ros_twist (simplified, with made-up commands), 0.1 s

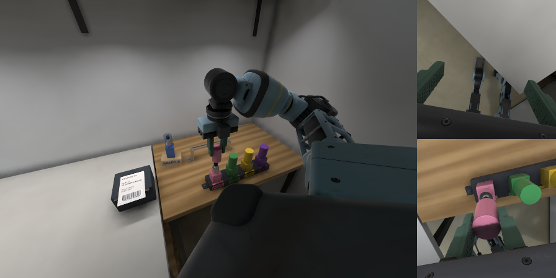R 354 -391 168, 1 0 -100, -56 -83 0, 32. L 442 134 272, 0 0 -100, 0 -100 0, 110. Head -57 34. Camera 183 -74 460, 45 -69 -57, -84 -54 0

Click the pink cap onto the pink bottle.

right_twist: {linear: {x: 0.008, y: 0.005, z: -0.020}, angular: {x: 0.00, y: 0.00, z: 0.00}}
right_gripper: {position: 0.000}
left_twist: {linear: {x: 0.000, y: 0.000, z: 0.000}, angular: {x: 0.00, y: 0.00, z: 0.00}}
left_gripper: {position: 0.110}
head: {pan: 0.00, tilt: 0.00}
